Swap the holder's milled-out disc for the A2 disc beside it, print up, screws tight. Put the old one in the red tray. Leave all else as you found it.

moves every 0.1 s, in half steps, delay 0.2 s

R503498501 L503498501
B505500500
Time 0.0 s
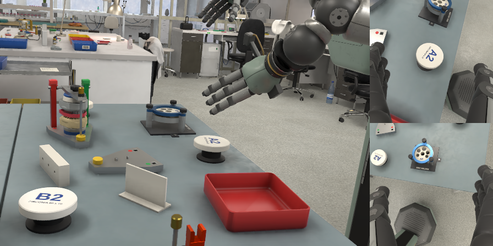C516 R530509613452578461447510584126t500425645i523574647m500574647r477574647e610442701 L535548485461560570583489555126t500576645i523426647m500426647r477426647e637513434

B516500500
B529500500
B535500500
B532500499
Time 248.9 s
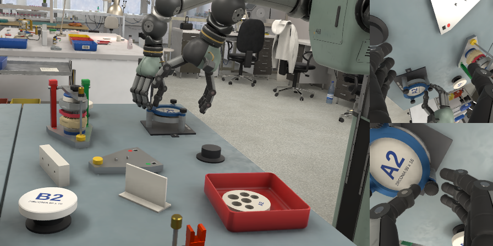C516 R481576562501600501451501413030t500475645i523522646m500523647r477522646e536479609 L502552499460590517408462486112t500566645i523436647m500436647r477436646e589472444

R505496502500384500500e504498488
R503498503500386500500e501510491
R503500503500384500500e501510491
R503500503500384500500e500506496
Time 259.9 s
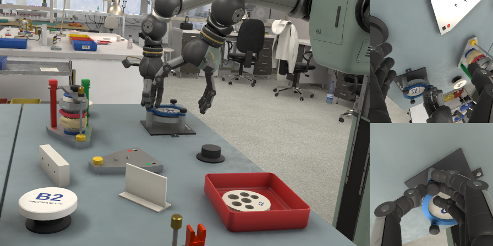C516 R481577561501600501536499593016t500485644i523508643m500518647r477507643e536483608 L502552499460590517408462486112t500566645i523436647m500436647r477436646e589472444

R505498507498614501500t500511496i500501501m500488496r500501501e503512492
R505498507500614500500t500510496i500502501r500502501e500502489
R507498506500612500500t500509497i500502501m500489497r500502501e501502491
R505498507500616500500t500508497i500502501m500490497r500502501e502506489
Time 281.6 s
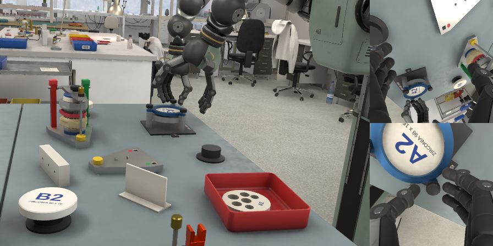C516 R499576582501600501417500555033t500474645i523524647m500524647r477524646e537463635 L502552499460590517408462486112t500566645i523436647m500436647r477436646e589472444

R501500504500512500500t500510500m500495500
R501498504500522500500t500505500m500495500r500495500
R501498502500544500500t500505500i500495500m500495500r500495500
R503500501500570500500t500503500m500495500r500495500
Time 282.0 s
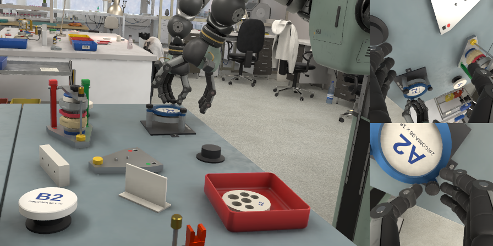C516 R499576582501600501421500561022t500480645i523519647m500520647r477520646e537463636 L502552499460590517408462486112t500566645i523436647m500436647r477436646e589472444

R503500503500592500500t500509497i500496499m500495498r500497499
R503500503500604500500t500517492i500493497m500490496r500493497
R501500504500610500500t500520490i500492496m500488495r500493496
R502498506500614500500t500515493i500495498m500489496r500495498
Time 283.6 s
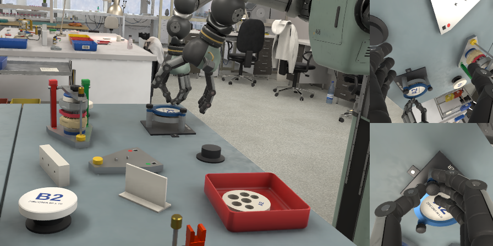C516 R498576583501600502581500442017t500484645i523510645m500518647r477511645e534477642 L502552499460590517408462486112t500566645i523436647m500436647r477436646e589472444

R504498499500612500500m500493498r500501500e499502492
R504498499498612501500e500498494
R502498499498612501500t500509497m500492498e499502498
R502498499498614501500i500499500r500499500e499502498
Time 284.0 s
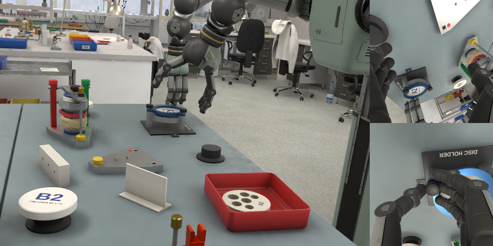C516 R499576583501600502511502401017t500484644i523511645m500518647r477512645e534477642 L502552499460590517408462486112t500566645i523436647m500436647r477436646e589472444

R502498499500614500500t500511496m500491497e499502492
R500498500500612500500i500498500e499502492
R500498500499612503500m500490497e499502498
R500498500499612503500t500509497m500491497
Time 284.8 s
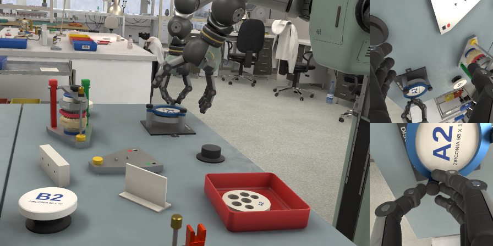C516 R499576582501600500400501501017t500484645i523510645m500518647r477511645e533482644 L502552499460590517408462486112t500566645i523436647m500436647r477436646e589472444

R500498504501504502500
Rt500508497
hold
R500500504500498500500t500506498m500494498
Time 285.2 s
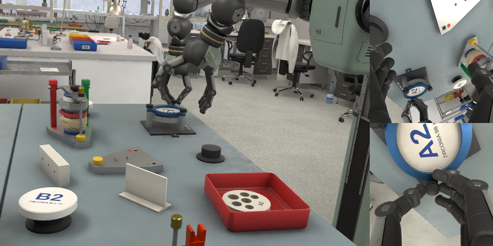C516 R499576582501600501402501521017t500484645i523511645m500518647r477512645e533483644 L502552499460590517408462486112t500566645i523436647m500436647r477436646e589472444

R499498503500496500500t500502499m500498499
R499498503500494500500t500499500m500501500
R499498503500488500500i500501500r500501500e500488489
R501498502500476500500t500499500i500502500m500501500r500502500
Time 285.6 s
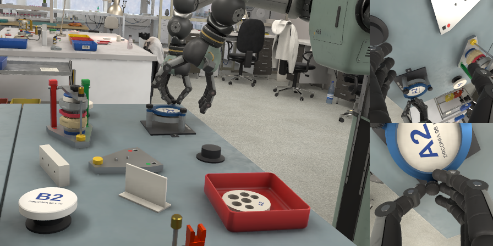C516 R499576582501600501402501519018t500483645i523511645m500519647r477512645e533483644 L502552499460590517408462486112t500566645i523436647m500436647r477436646e589472444

R503498501500454500500m500502500
R503498503500430500500t500498500i500504500m500504500r500504500e502484493
R501498504500406500500t500493500i500508501m500505500r500507501
R501498502500392500500t500492499i500508501m500503499r500507501
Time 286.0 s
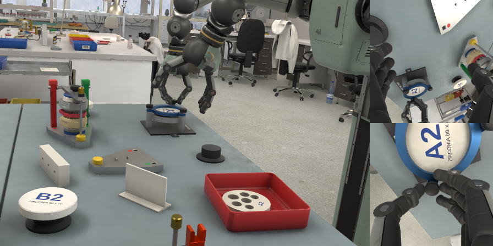C516 R499576582501600501401501486022t500481645i523513645m500521647r477514645e534479643 L502552499460590517408462486112t500566645i523436647m500436647r477436646e589472444

R502498499498388501500t500495499i500507501m500501499r500506501e503476486
R504498500500384500500t500498500
R503498501500386500500i500503501m500499500
R503498501500384500500
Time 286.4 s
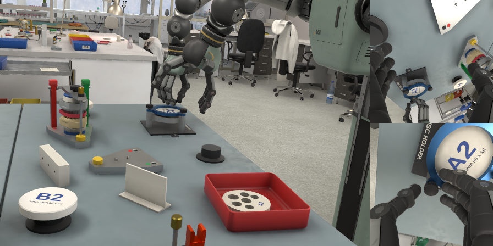C516 R499576582501600501444502417031t500475644i523521646m500523646r477521646e535473641 L502552499460590517408462486112t500566645i523436647m500436647r477436646e589472444

R503498503500384500500
R503498501500386500500r500501500
R503498501500384500500e507472478
R503498501500384500500
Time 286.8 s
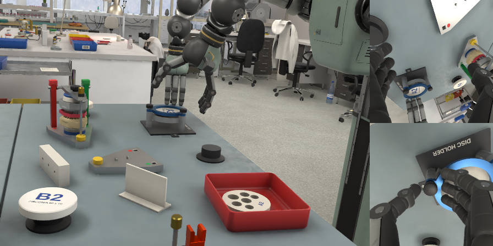C516 R499576582501600501527501404030t500475645i523522647m500523646r477522646e536469638 L502552499460590517408462486112t500566645i523436647m500436647r477436646e589472444

R501498502500382500500e504486488
R501500504500384500500e500498496
R501500504500384500500e497506499
R503498501500384500500e499504496
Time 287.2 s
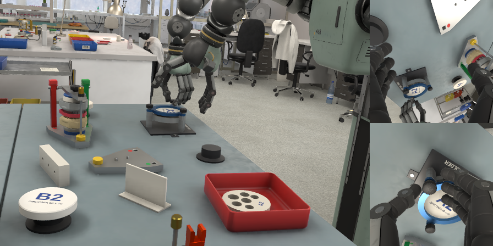C516 R499576582501600501591500459030t500475645i523522647m500523646r477523646e537464636 L502552499460590517408462486112t500566645i523436647m500436647r477436646e589472444

R503498501500384500500e500500496
R503498501501382502500e499504498
R503498501500386500500
R503498503500386500500e499502496
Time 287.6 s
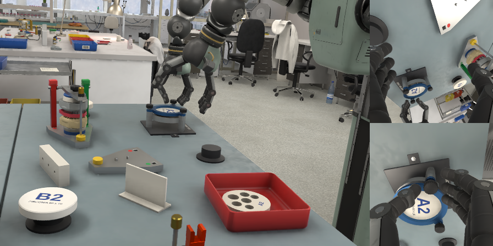C516 R499576582500600502590499544030t500475645i523522647m500523646r477523646e537464636 L502552499460590517408462486112t500566645i523436647m500436647r477436646e589472444

R501498502498386501500e497508503
R501500504500384500500
R501498504500386500500e500500494
R503496501500382500500e498506501
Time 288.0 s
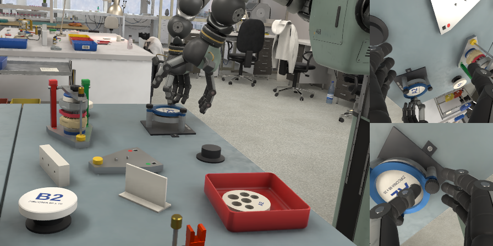C516 R499576582501600501515499599030t500475645i523522647m500523646r477523646e537463635 L502552499460590517408462486112t500566645i523436647m500436647r477436646e589472444

R503500501500384500500e497506499
R503498501498384501500e499504496
R503498501498384501500
R503498503501392502500
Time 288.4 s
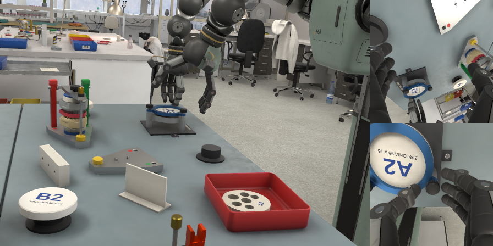C516 R499576582501600501442500582030t500475645i523522647m500523646r477523646e537464636 L502552499460590517408462486112t500566645i523436647m500436647r477436646e589472444

R503498501501432502500
hold
hold
R501498504500500500500
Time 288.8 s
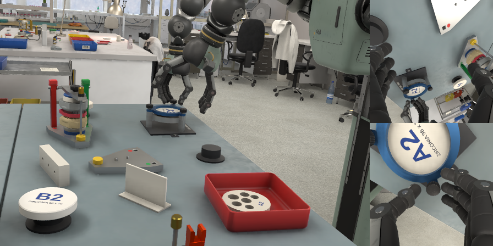C516 R499576582500600501409500542030t500475645i523522647m500523646r477523646e538460633 L502552499460590517408462486112t500566645i523436647m500436647r477436646e589472444

hold
Rt500502500i500498500m500499500r500499500
R503500501500502500500t500505500i500495500m500495500r500496500
R501500504500506500500
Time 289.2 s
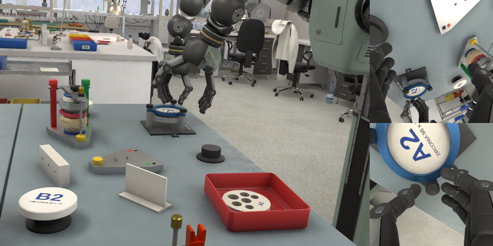C516 R499576582501600501409500542030t500475645i523522647m500522646r477523646e538460633 L502552499460590517408462486112t500566645i523436647m500436647r477436646e589472444

R501500504500512500500t500505500i500495500m500495500r500496500
R501498504500522500500t500505500i500495500m500501500r500496500
R501498504500546500500t500505500m500501500r500496500
R501500504498570501500t500501500i500499500m500499500r500501500e488534520
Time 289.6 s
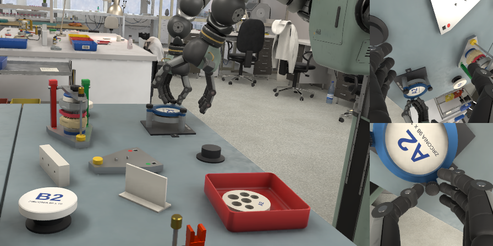C516 R499576582501600501414500551021t500481645i523516647m500519647r477518646e538461634 L502552499460590517408462486112t500566645i523436647m500436647r477436646e589472444

R501500504498590501500t500506498i500497499m500494499r500498500e486544525
R501500504500606500500t500514494i500494497m500490497r500494498
R501498504500612500500t500518492i500491497m500489497r500491497
R501498504500612500500t500516493i500494498
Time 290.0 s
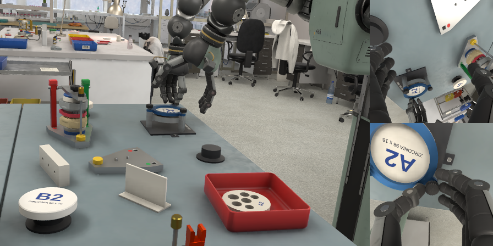C516 R499576582501600501462500592017t500483645i523513646m500518647r477515646e536468639 L502552499460590517408462486112t500566645i523436647m500436647r477436646e589472444

R501498504500612500500i500496499m500489497
R502498506500612500500t500512495i500499500r500499500e495522504
R503498507500612500500t500510496i500501501m500490497r500501501
R503498507500612500500t500509497i500502501r500502501
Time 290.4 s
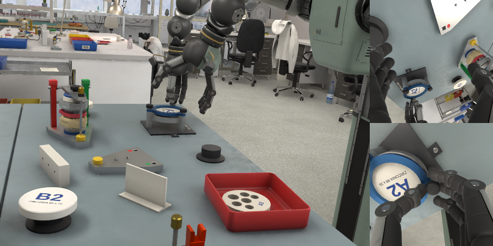C516 R498576582500600501543499590016t500485644i523507644m500519647r477509644e534474641 L502552499460590517408462486112t500566645i523436647m500436647r477436646e589472444

R504498505500610500500t500508497i500502501m500491498r500502501e497520503
R504500505500612500500t500507497i500502501m500493498r500503501e499508496
R506500504500612500500t500506498i500502501e500500494
R506498504500610500500t500505498i500502501m500494498r500503501e499504498
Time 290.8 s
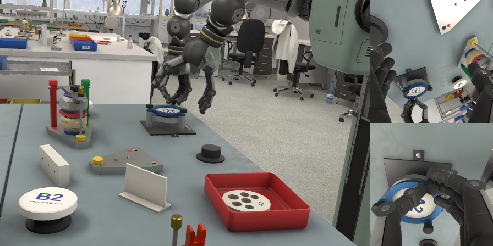C516 R498576582501600501596499527017t500484645i523508645m500518647r477511645e534478642 L502552499460590517408462486112t500566645i523436647m500436647r477436646e589472444

R505500502500610500500i500502500e499504496
R505500502500612500500e500498494
R505498502500612500500e500498494
R505498502498610501500t500507497e499500492
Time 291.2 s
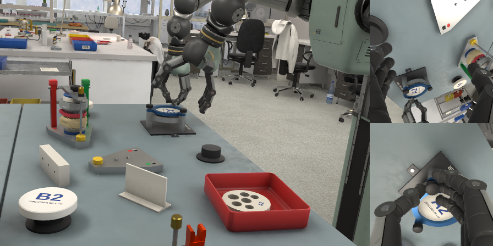C516 R498576582501600502584500446017t500483645i523510645m500518647r477513646e534477642 L502552499460590517408462486112t500566645i523436647m500436647r477436646e589472444

R504500500498614501500t500508497i500499500m500494498r500499500e499502498
R504498500500612500500m500493498e499500492
R504498500500610500500t500509497m500492498e499506496
R503500501498612501500i500499500r500499500e499506496
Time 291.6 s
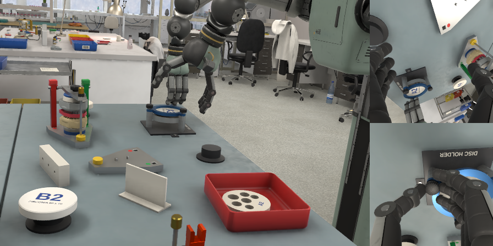C516 R498576583501600502516501401017t500484645i523510645m500518647r477513646e534477642 L502552499460590517408462486112t500566645i523436647m500436647r477436646e589472444

R503498501498612501500t500508497e499504498
R502498499498614501500e500498494
R502500499500612500500t500506498m500492498e499500492
R502498499500612500500i500501500m500493498r500501500
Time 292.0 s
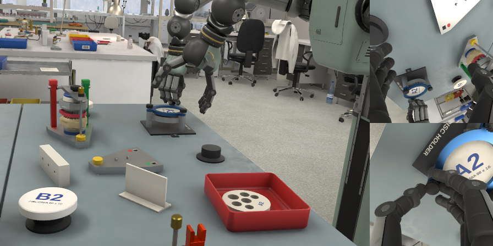C516 R499576583501600501437501423017t500484645i523509645m500518647r477512646e534477642 L502552499460590517408462486112t500566645i523436647m500436647r477436646e589472444

R500498500500612500500t500505498e498512501
R501500502498604501500e499506496
R501500502501566502500m500494498
R501498502500524500500t500507498
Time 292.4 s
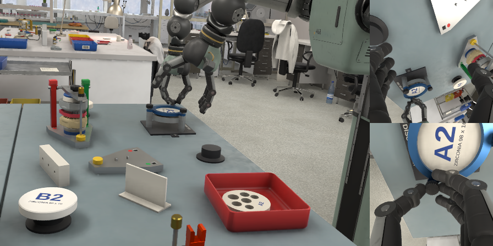C516 R499576582501600501400501494017t500483645i523510645m500518647r477513646e534479643 L502552499460590517408462486112t500566645i523436647m500436647r477436646e589472444

Rm500494498r500499500
Rt500508497m500493498
Rt500506498m500495499
R501498502501496502500t500502499m500498499r500501500
R501498502500494500500t500499500m500501500
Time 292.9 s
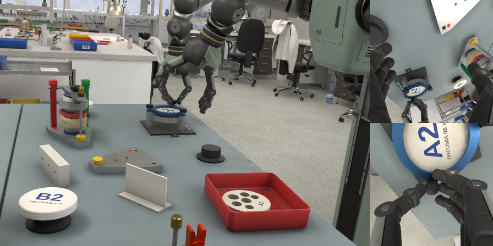C516 R499576582501600501400501505017t500483645i523510645m500518647r477512646e534479643 L502552499460590517408462486112t500566645i523436647m500436647r477436646e589472444

R501498502500488500500i500501500r500502500
R503498501498478501500t500499500i500502500m500501500r500502500
R503498501500454500500t500499500m500501500r500502500
R503498501500430500500t500497500i500504500m500503500r500504500
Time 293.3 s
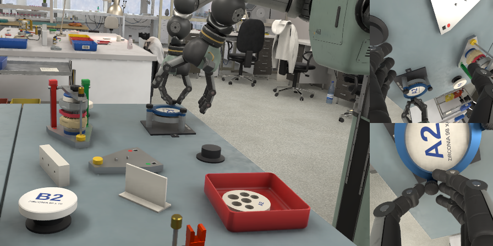C516 R499576582501600501400501495020t500481645i523511645m500519647r477514646e534479643 L502552499460590517408462486112t500566645i523436647m500436647r477436646e589472444

R503498501500406500500t500493500i500509501m500506500r500507501e502476484
R503498501500392500500t500494500i500509501m500504500r500507501
R503498501500388500500t500497500i500507501m500502500
R503500501500386500500m500500499e504476483
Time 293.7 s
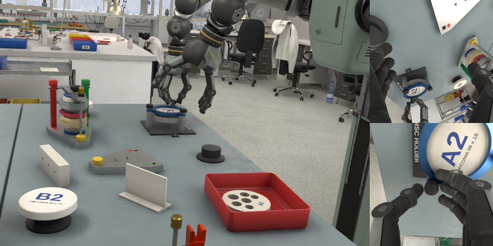C516 R499576582501600501424502435029t500476645i523518646m500523647r477520646e534474641 L502552499460590517408462486112t500566645i523436647m500436647r477436646e589472444

R503498501500386500500i500502500
R503498501500386500500i500502500r500501500
R503498501500384500500
R503498503500388500500
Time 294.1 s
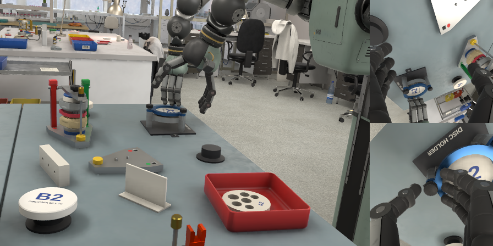C516 R499576582501600501511501401030t500475645i523522646m500523646r477522647e536468638 L502552499460590517408462486112t500566645i523436647m500436647r477436646e589472444

R503498503500386500500e500498494
R501498502500386500500e497508499
R501500502500388500500e499506496
R501498502500388500500e499504496
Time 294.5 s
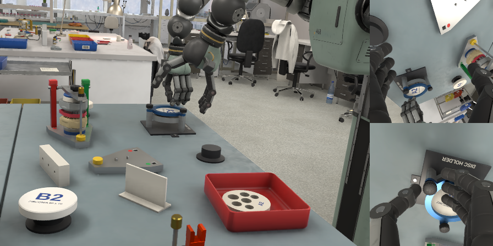C516 R499576582501600501576500435030t500475645i523523646m500523646r477522647e536467637 L502552499460590517408462486112t500566645i523436647m500436647r477436646e589472444

R503498501500386500500e499502498
R503498503501386502500e499502498
R503498503501386502500e500500496
R501498502500388500500e500498494
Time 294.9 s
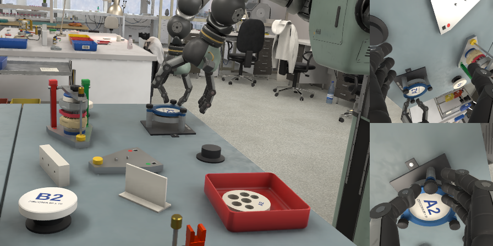C516 R499576582500600501599499515030t500475645i523523646m500523646r477522647e536466637 L502552499460590517408462486112t500566645i523436647m500436647r477436646e589472444

R503500501500384500500e499502496
R503500501500384500500
R503498503500388500500e500500496
R503496501500388500500e498508501
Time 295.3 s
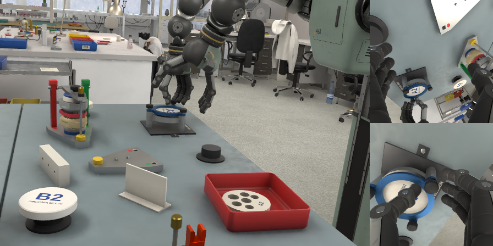C516 R499576582500600501553499585030t500475645i523523646m500523646r477522647e536465636 L502552499460590517408462486112t500566645i523436647m500436647r477436646e589472444

R503500503500386500500e498506501
R501498502500384500500e499504496
R501498502500386500500
R503500501500388500500
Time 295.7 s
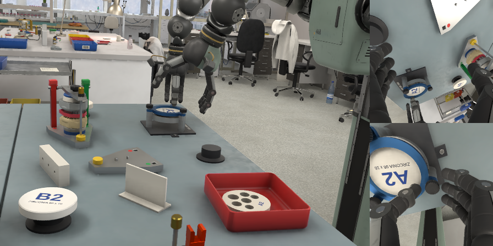C516 R499576582501600501470499596030t500475645i523523646m500523646r477522647e536465637 L502552499460590517408462486112t500566645i523436647m500436647r477436646e589472444

R503498501500386500500
R503496501500392500500
R503498503498432501500
R503498503498476501500
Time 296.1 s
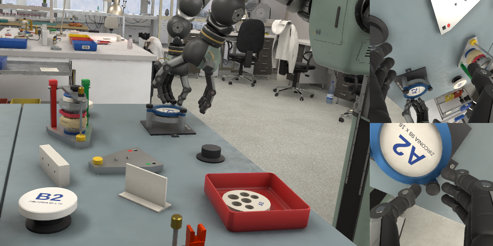C516 R499576582501600501409501542030t500475645i523523646m500523646r477522647e538460633 L502552499460590517408462486112t500566645i523436647m500436647r477436646e589472444

hold
R501498502
Rt500503499i500499500m500499500r500498500
R503500501500504500500t500506499i500496500m500496500r500495500
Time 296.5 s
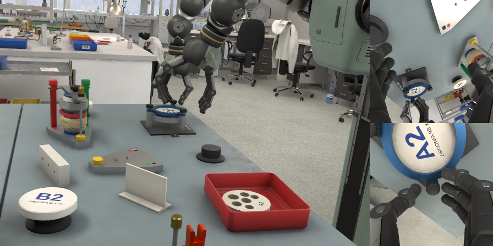C516 R499576582501600500405501532030t500475645i523523646m500523646r477522647e539460633 L502552499460590517408462486112t500566645i523436647m500436647r477436646e589472444

R501500504500506500500t500506500
R501498504500512500500i500496500m500496500r500495500
R501498504501522502500t500504500i500496500m500496500r500495500
R501500504501546502500t500504500i500496500m500495500
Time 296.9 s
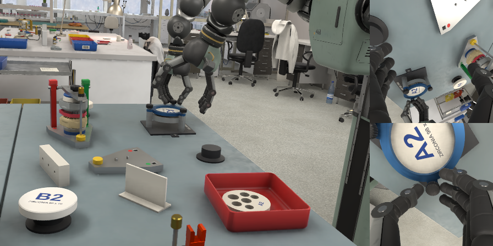C516 R499576582501600501407501537022t500481645i523519646m500520646r477518647e538460633 L502552499460590517408462486112t500566645i523436647m500436647r477436646e589472444

R503500501500570500500t500503500i500496500
R501500504500590500500t500505498i500499499m500498499r500498499e485544523
R501500504500606500500t500513494i500496498m500493497r500495497
R501500504498614501500t500518492i500493497m500490496r500492497
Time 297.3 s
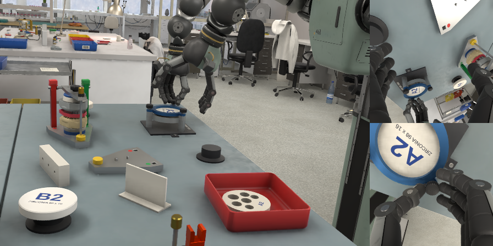C516 R499576582500600501435499576018t500483645i523515646m500519647r477514646e537465636 L502552499460590517408462486112t500566645i523436647m500436647r477436646e589472444

R501500504500614500500t500515493i500495498m500491497r500494498
R502498506500616500500t500514494i500496499m500489497
R503498507500614500500t500513495i500499500
R503498507500612500500t500512495m500489497e496518501
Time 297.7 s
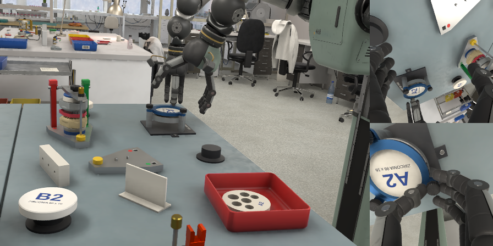C516 R498576582500600501516499599016t500485644i523510644m500519646r477507644e535473640 L502552499460590517408462486112t500566645i523436647m500436647r477436646e589472444

R505498507500614500500t500511496i500501501m500490497r500501501e496518501
R504498505500614500500t500511496m500491498e496526506
R506500504498614501500t500510496i500502501m500492498e497520503
R506500504500614500500t500509496r500501500e500500494
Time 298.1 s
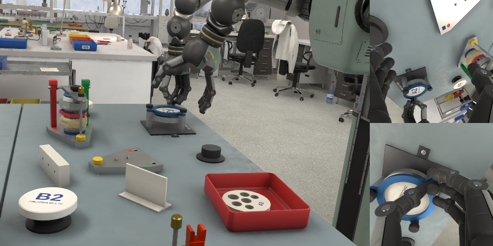C516 R498576582500600501585499553016t500484645i523510644m500518647r477508644e534477642 L502552499460590517408462486112t500566645i523436647m500436647r477436646e589472444

R506498504500614500500t500508497i500502501m500493498r500502501
R505500502500614500500t500507498m500494498e499500492
R505500502498614501500i500502500
R505498502498614501500t500506498r500501500e500498494
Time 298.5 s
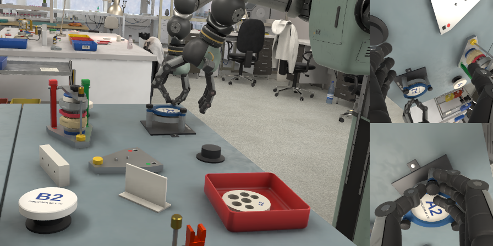C516 R498576583500600502592500460017t500484645i523512645m500519647r477510645e534478642 L502552499460590517408462486112t500566645i523436647m500436647r477436646e589472444

R504500500500614500500i500501500r500501500
R504500500500612500500e499500492
R504500500498612501500e500496494
R504498499498614501500t500507497e500496494
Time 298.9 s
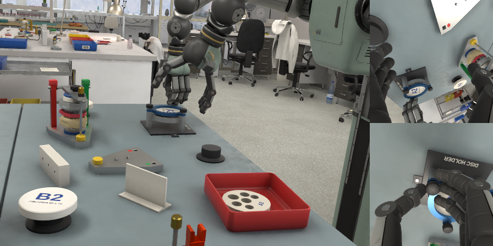C516 R498576583501600502540501409017t500484645i523513645m500519646r477510645e534478642 L502552499460590517408462486112t500566645i523436647m500436647r477436646e589472444

R502498499498616501500e499504496
R502500499498612501500e499504496
R502498499498614501500i500499500m500493498e499506496
R500498500500614500500t500508497r500499500e499502492
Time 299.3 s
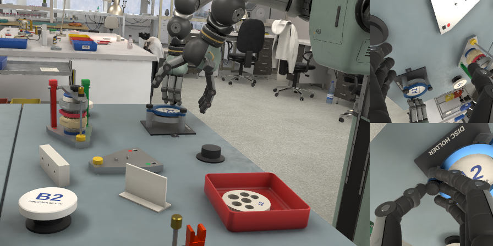C516 R499576583501600501457502410017t500484645i523513645m500519646r477511645e534478642 L502552499460590517408462486112t500566645i523436647m500436647r477436646e589472444

R500498500500616500500t500509497
R498498501499614503500i500499500m500492498e498518505
R499498503499608503500e499504498
R499498503498566501500
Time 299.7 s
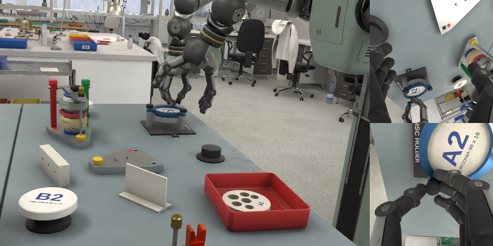C516 R499576582501600501404501473017t500484645i523512645m500518646r477510645e534480643 L502552499460590517408462486112t500566645i523436647m500436647r477436646e589472444

R499498503500524500500t500508497m500493498
Rt500507497
Rt500507498i500501500r500501500
Rt500505498m500495498
